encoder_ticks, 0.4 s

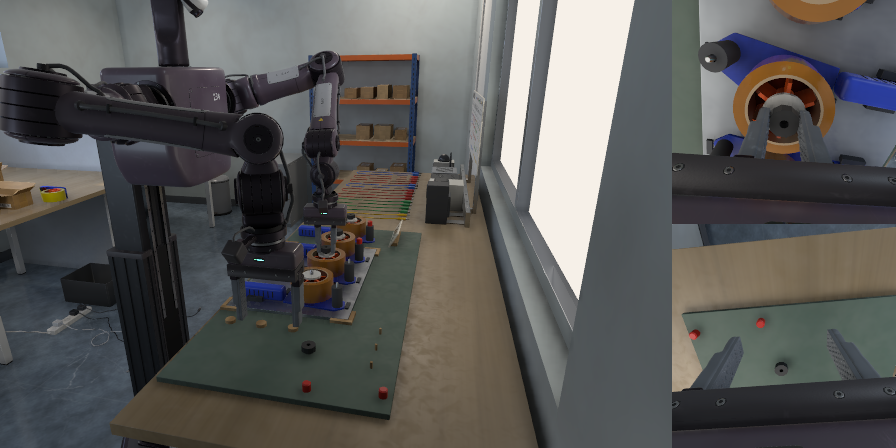R joints 117 73 -125 99 -80 6 24, 441 -424 178, 0 0 -100, -100 0 0, 84. L joints 108 18 -130 110 -52 5 -86, 403 77 94, 0 0 -100, -99 -11 0, 27. Torso joints 794. Base. Camera 698 -1018 551, -22 92 -32, 97 23 -1
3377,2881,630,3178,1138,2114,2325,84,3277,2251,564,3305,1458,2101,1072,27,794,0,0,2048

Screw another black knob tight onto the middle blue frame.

3377,2880,630,3177,1138,2114,2324,84,3279,2247,559,3304,1462,2103,878,19,794,0,0,2048
